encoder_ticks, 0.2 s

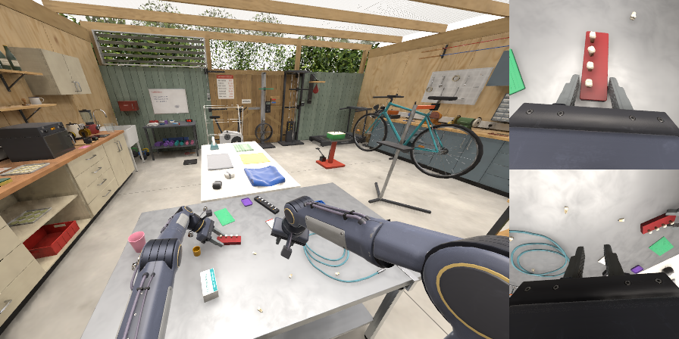R joints -36 22 -19 98 -19 47 43, 508 -107 191, 36 8 -93, 25 95 18, 30. L joints 4 74 -28 32 52 85 69, 680 162 17, 2 -72 -70, -100 -3 0, 47. Torso joints 495. Base. Camera 65 0 691, 90 0 -43, 0 -100 0
1635,2293,1829,3169,1834,2579,2537,30,2093,2893,1732,2415,2643,3014,2831,47,495,0,0,2048

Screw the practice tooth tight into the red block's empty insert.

1635,2292,1829,3169,1833,2579,2537,30,2093,2894,1733,2416,2643,3013,2830,58,495,0,0,2048
